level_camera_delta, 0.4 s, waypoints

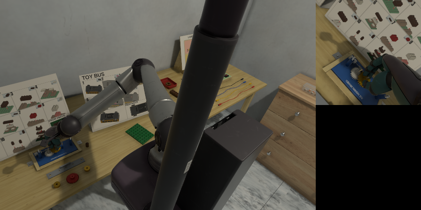R -355 814 655, -3 100 3, -84 -4 55, 8, tips 14 34 124, 23 57 125, 7 58 125, -10 43 56, -22 42 51. Base. Camera 1621, 9 61 79, 99 -14 0

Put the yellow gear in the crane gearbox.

R500502500500500500492t502514495i499493497m499492496r500499500l501500500 B500500500
